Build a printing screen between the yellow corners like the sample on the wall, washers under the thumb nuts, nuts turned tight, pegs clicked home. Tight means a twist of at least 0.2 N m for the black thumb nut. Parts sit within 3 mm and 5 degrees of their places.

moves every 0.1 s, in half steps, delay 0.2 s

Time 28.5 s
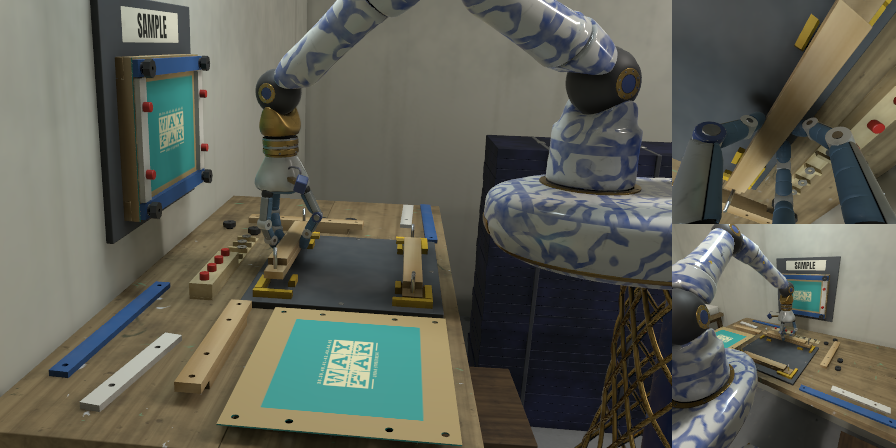C516 R481586520505600501401505511029t500468647i512509645m483509644e538474493

R500516498
R500516498500500500500
R500510500
hold
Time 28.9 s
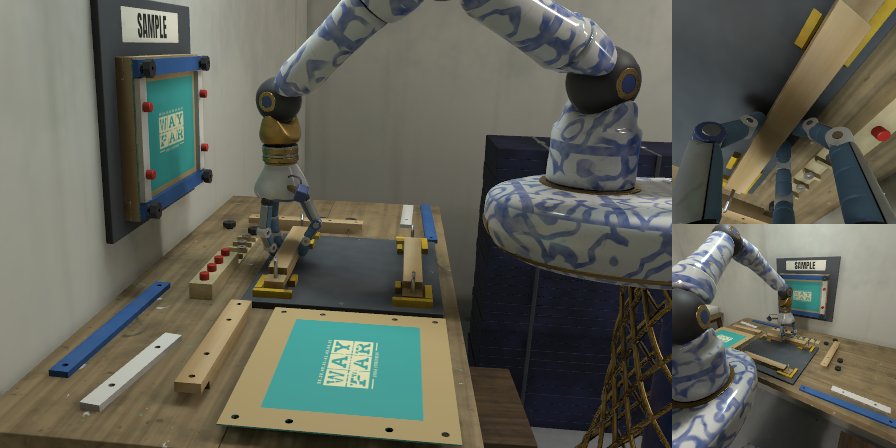C516 R481589520504600502401504510029t500468647i512509645m483509644e537475492

hold
R500502500t500510497i498495498m499497500
R500504502t500503499i500498499m500499500
Rt500499500i501500500m499500500
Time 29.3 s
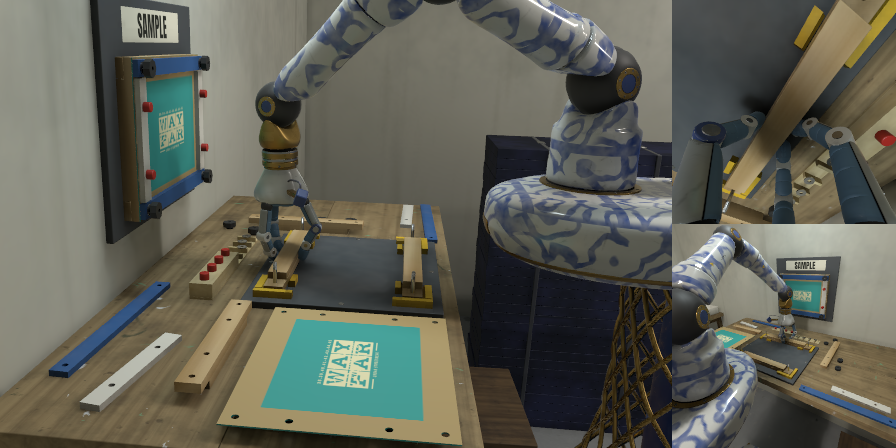C516 R481591520504600502401504510029t500468647i512509645m483509644e536476493

Rt500499500m499500500
R500500500t500498500i502500500m498501500
Rt500498500i503501500m497501500
Rt500495500i508504501m492504501
Rt500493500i516508501m489506502
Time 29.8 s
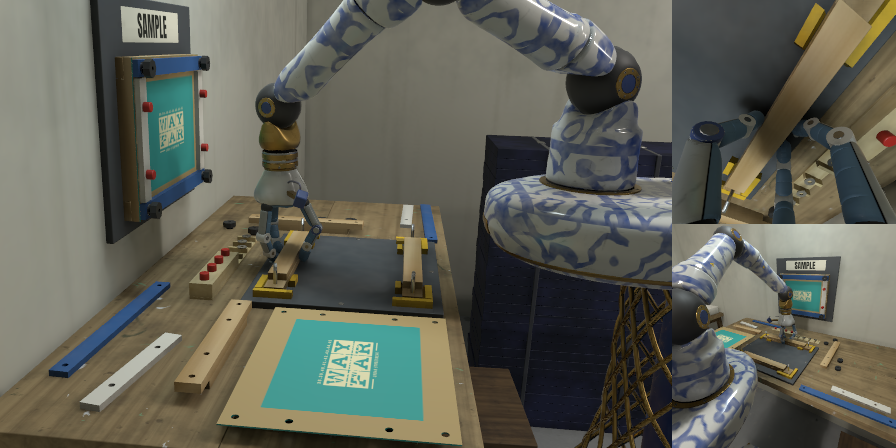C516 R481591520504600502401504510032t500466647i513510645m482510644e536477493

Rt500496500i515507501m490506502
Rt500500499m493505501
R500496500i506502500m495503500
R500480500t500502500i504501500m497502500
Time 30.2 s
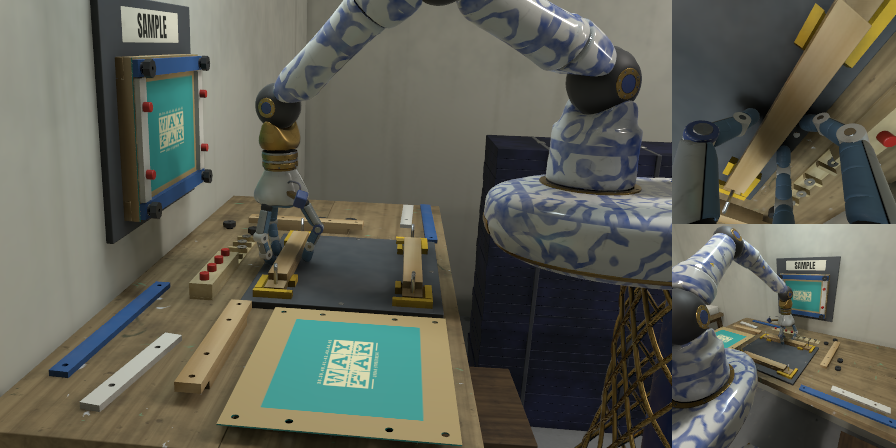C516 R481591520504600502401504510053t500459647i526516646m472515646e536477493

R501464504500498500500
R503454520500486500500t500501500
R505454540500470500500
R509460566498452502500e507468541
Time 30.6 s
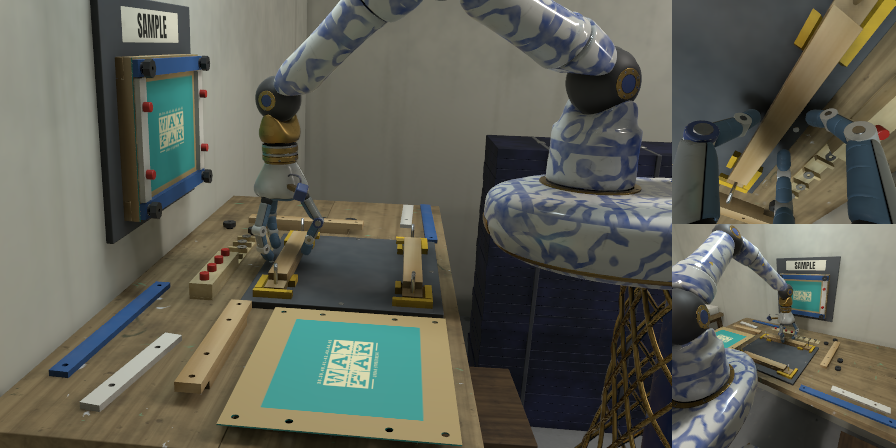C516 R481587520504600502401504509059t500462647i532518647m468518646e537474493

R511470586498438502500
R510478598500430500500
R511486602500426500500
R511494602498426500500
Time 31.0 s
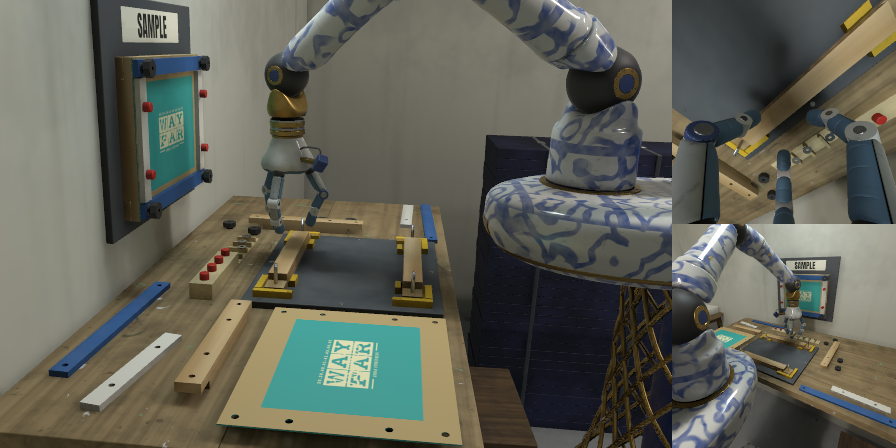C516 R483579533502600502403503476059t500462646i533519647m468518646e539467502

R513498602498426500500
R511504602498426502500
R513510600498428502500e501512576
R512518596500432500500
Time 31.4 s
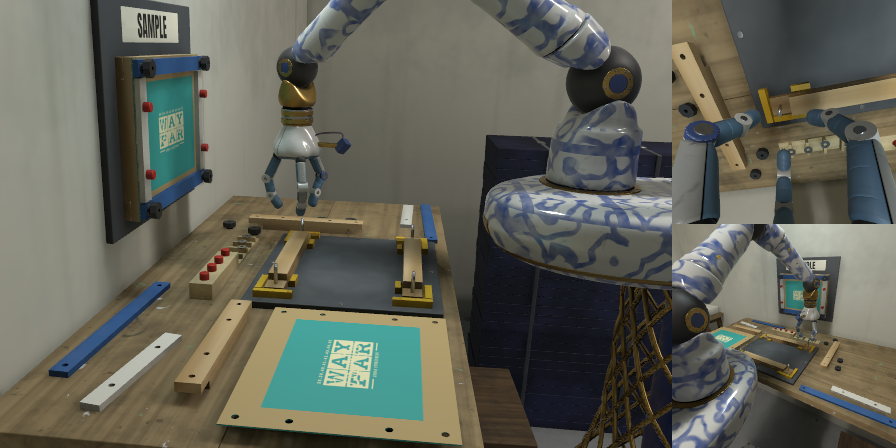C516 R486577556502600501431502428059t500462646i533519647m468518646e539465520

R509526586500438500500
R508532560500456500500
R505530532500476500500
R501518512500490502500
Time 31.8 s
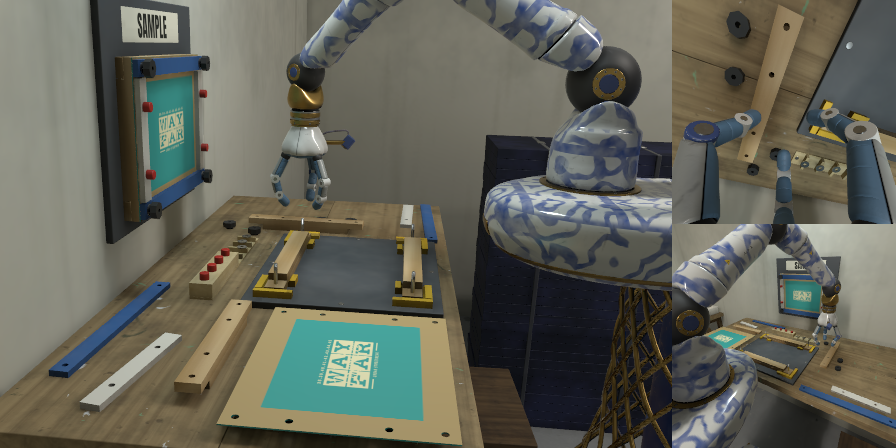C516 R488581576501600500476500403059t500462646i533519647m468518646e539469537

hold
hold
hold
hold
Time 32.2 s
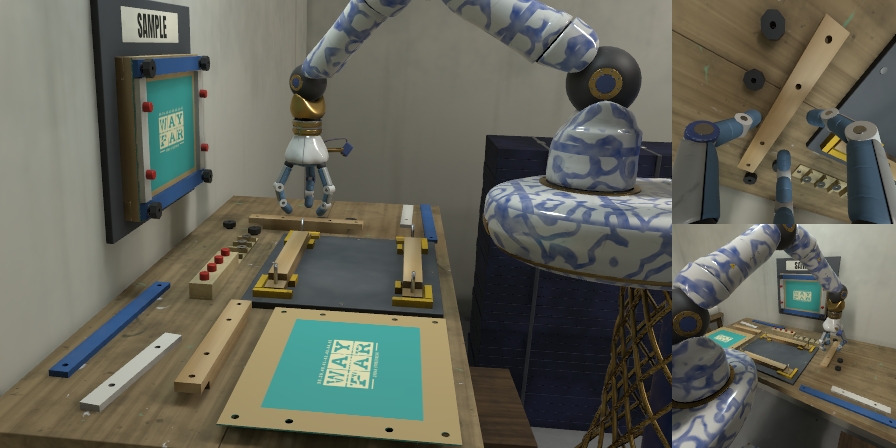C516 R489585580500600500487500401059t500462646i533519647m468518646e539472541

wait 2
R500512500
R500524500
R500528500
R500526498
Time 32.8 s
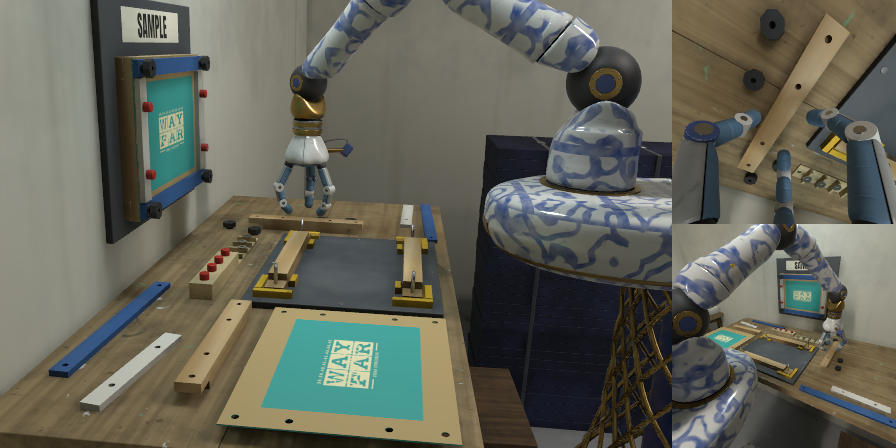C516 R489586580500600500487500401059t500462646i533519647m468518646e539472541

R500522498
R500518500
R500510500
hold
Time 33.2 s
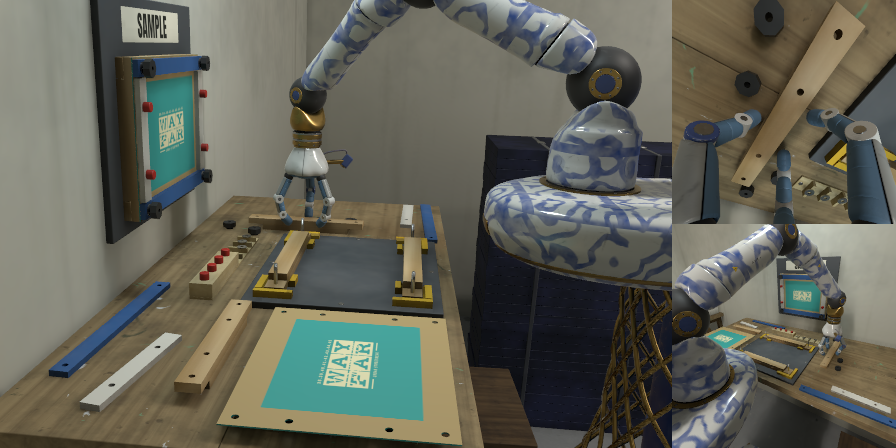C516 R489592580501600500487500401059t500462646i533519647m468518646e537476542

hold
R500502500t500503500i497499500m502499500
R500504500t500505500i495498500m504498500
hold
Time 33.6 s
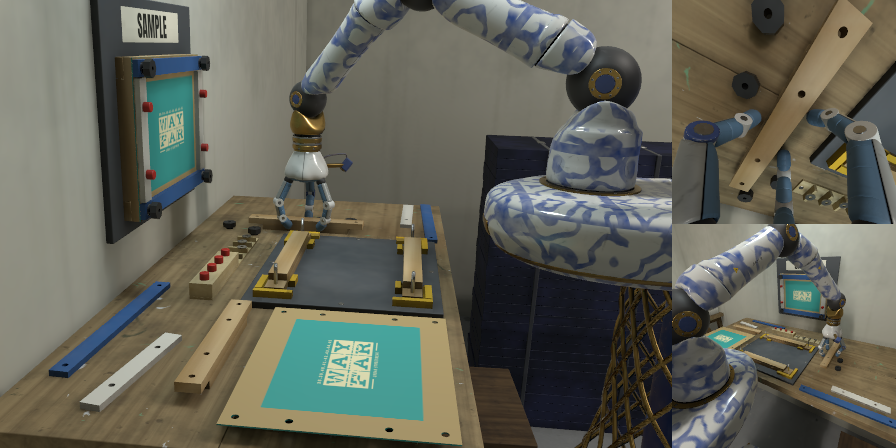C516 R489593580500600500487500401059t500462646i533519647m468518646e537476543

Rt500505500i496497500m504498500
R500500500t500505500i496497500m504498500
Rt500505500i496497500m504498500
Rt500505500i496498500m504498500
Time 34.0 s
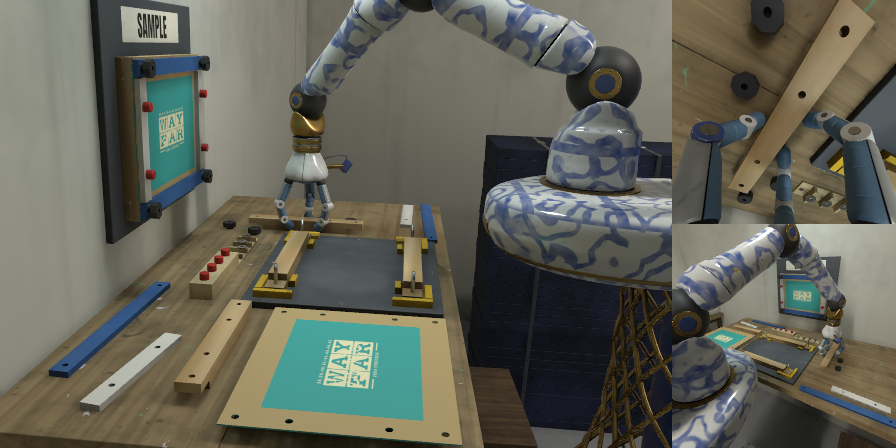C516 R489594580500600500487500401048t500468647i528516647m472516646e536477543

Rt500499500i498499500m504498500
Rt500499500i501500500m504497500
Ri501500500m504497500
Rt500502499i498499499m500499499
